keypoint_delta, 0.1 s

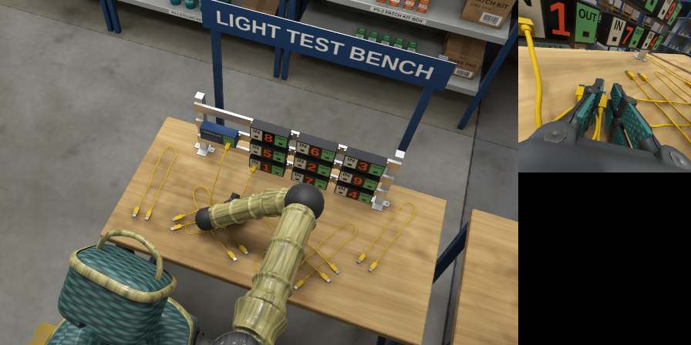R 61 1739 972, 84 30 45, 47 1 -88, 15. Base. Camera 2591, 3 84 54, 100 -3 0

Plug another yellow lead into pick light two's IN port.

R509466495501501495489501522 B500500500
